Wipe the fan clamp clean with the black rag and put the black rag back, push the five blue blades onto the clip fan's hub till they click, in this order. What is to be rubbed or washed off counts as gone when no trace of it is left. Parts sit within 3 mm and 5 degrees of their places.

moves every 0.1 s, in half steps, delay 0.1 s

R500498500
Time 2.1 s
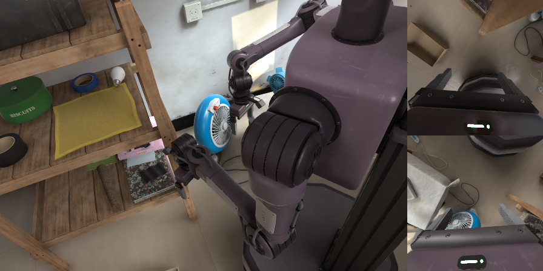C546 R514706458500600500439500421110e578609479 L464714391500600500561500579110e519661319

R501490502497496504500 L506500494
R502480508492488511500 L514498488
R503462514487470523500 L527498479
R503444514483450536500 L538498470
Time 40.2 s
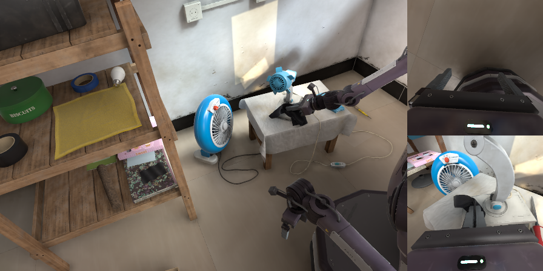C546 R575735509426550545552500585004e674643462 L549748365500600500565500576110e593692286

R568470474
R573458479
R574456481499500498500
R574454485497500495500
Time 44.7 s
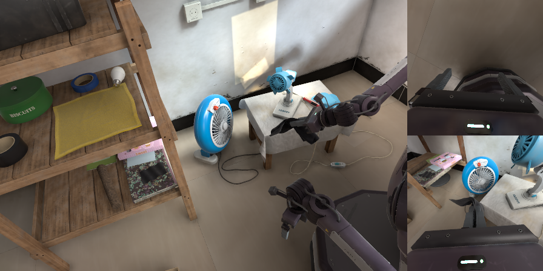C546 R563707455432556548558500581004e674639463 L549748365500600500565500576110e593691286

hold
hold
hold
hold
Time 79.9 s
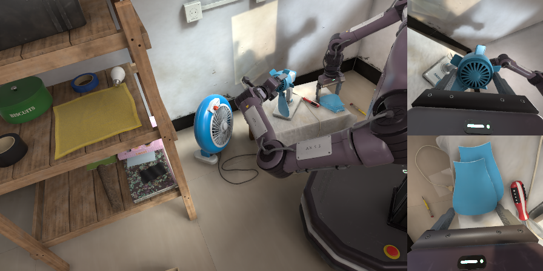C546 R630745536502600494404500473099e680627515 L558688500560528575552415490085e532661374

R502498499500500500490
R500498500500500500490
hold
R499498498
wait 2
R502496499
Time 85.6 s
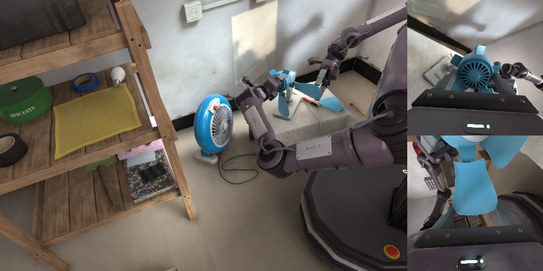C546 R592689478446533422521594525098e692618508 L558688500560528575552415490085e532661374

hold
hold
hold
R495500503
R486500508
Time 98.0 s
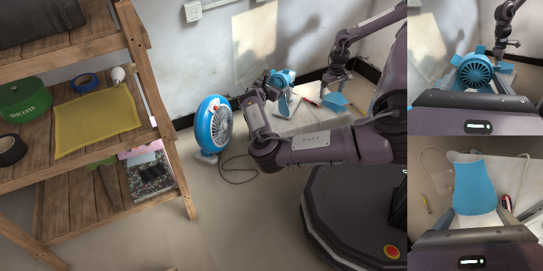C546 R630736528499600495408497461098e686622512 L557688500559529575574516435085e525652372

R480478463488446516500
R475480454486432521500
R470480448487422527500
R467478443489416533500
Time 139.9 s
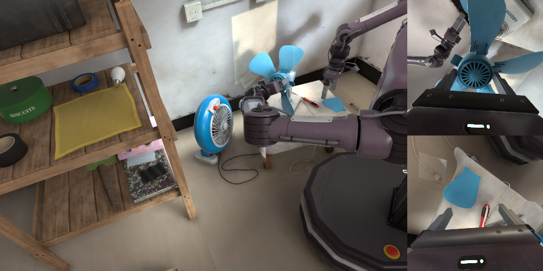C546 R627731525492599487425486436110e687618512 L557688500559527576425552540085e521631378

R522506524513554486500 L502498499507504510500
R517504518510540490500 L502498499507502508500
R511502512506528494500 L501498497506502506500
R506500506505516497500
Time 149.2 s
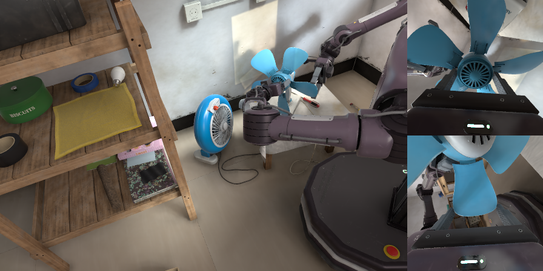C546 R589690482451534420523594526099e686618512 L558688500556527578420541544085e521630378

R490494503 L517500493
R492494498 L507498496
R496494493 L500498500
R500494491 L496498502
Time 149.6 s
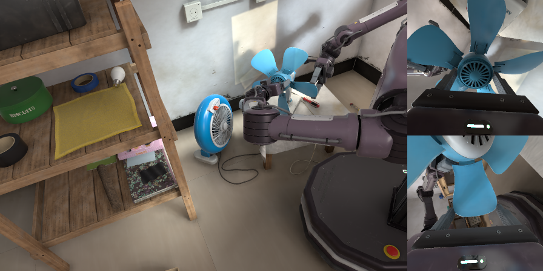C546 R589690482449534421524594525098e687617512 L558688500559527576421542545085e521630378

L496498500
hold
hold
R503496494503496505512
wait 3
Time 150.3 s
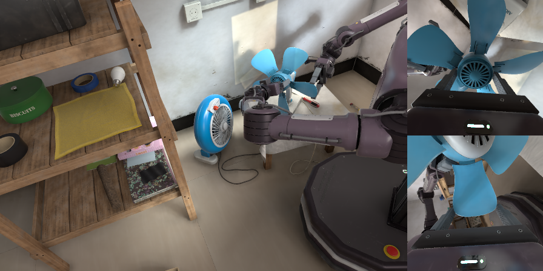C546 R589689481448534422524594525098e687616511 L558688500559527576422542546085e521630379

hold
R502498499
R505496504
R510492515
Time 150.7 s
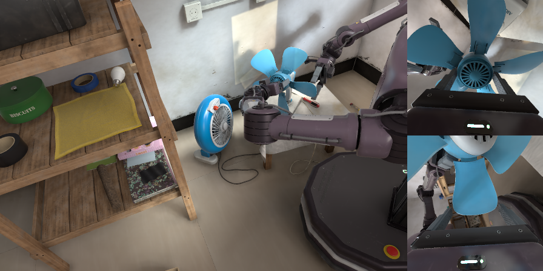C546 R589689481449534421522594526110e688616511 L557688500560527576422543546085e521630379

R521488525503500501500
R532484535
R543484538512504505500 L499496498497498495500
R549490540525510509500 L497496499490496485500
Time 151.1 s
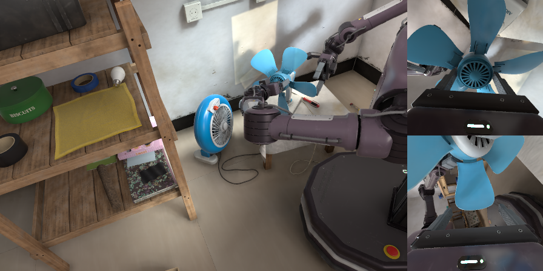C546 R594687486448535422522594527110e689612510 L557688500560527576422543546085e521631379

R546494534536514512500e533432457 L498496501480492476500
R540498528541514517500 L496498502470490466500
R535502518544516517500 L496498500465488460500
R524510503543516516500 L496498502465488460500
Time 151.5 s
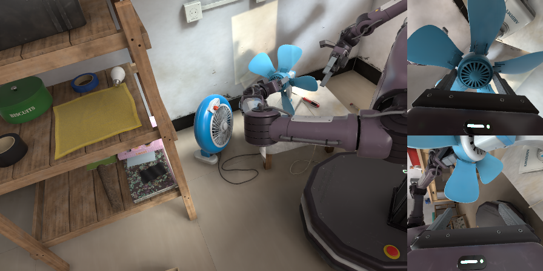C546 R604686495436549440516584552110e697593498 L556688501561527574432567531085e522634378

R516510496537514514500 L498498501468488465500
R510506497528512510500 L498498501474490473500
R505502497516508505500 L500498500484494484500
R503500496 L499498498493498495500
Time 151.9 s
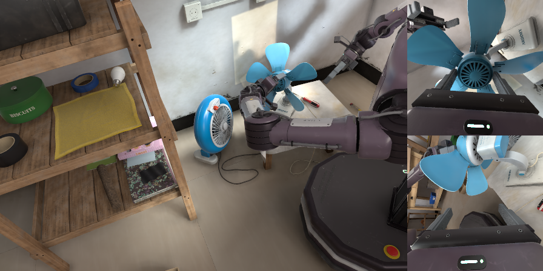C546 R608688495426555461515570570110e699587491 L556688501563527573450586510085e522636378

R501500497501500502500
hold
hold
hold
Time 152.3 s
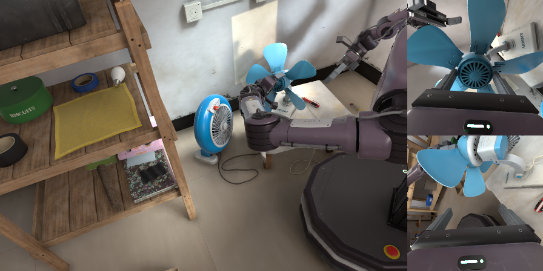C546 R608688495426555462515569570110e700587491 L556688501563528573452587509085e522636378

L500498500497502504500
L499496503496504505500
L499496503496504505500
L498496501496502505524
L500498500497502504500
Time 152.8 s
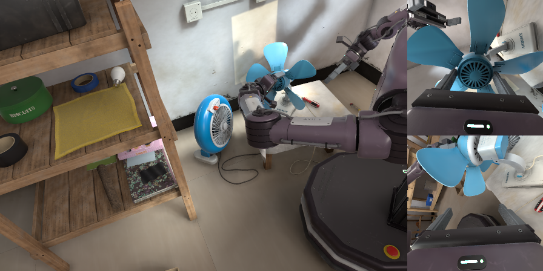C546 R608688495426555462515569570110e700587492 L556687502564530571450586509085e523635380

hold
hold
hold
hold
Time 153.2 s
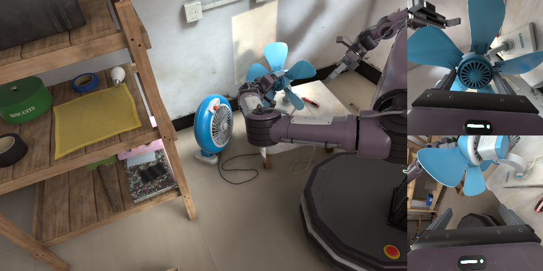C546 R608688495426555462515569570110e700587492 L556687502564531570450586509101e523634380

hold
hold
L496496493
L471484463
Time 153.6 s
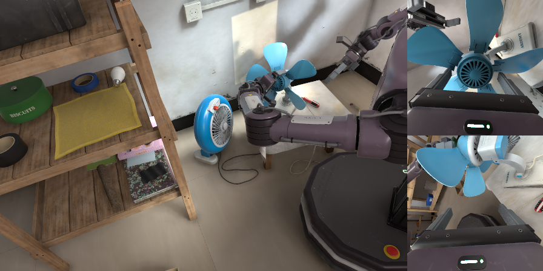C546 R608688495426555462515569570110e700587492 L556687502564531570449586508109e523634381

L441472429
L424464407e470462419
L424464407500500500500
L445474432
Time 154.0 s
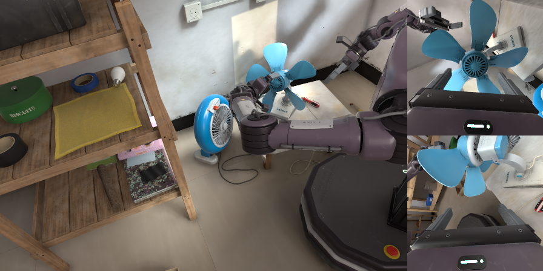C546 R608688495426555462515569570110e700587491 L542681487564531570449586508109e516627363

L470486462
L489494483
hold
hold
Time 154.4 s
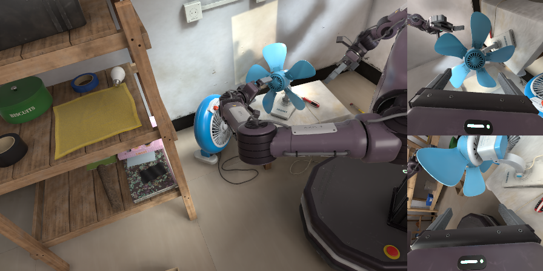C546 R608688495426555462515569570110e700587491 L536679479564531570449586508109e516625359

hold
hold
hold
hold
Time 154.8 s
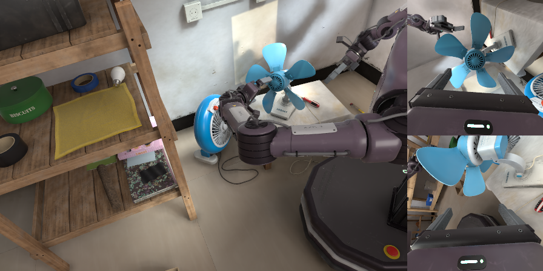C546 R608688495426555462515569570110e700587491 L536679479564531570449586508109e516625359

hold
hold
hold
hold
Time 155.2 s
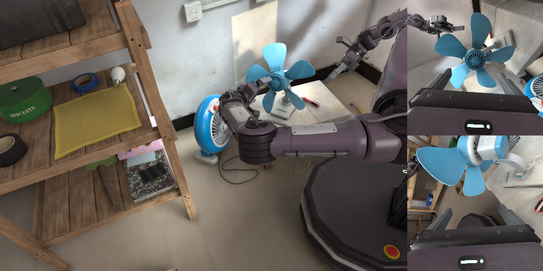C546 R608688495426555462515569570110e700587491 L536679479564531570449586508109e516625359

done
